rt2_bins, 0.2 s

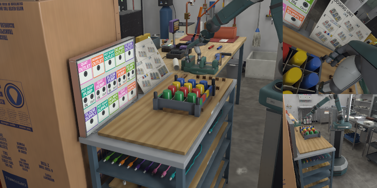R 60 -529 239, 0 0 -100, -3 -100 0, 52, tips 15 13 125, 24 80 125, 6 81 125. Base. Camera 1341 450 689, -62 -69 -37, -73 68 -5

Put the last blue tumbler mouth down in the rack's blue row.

1 128 128 128 128 128 128 115 128 128 128 128 128 128 128 128 128 128 128 128
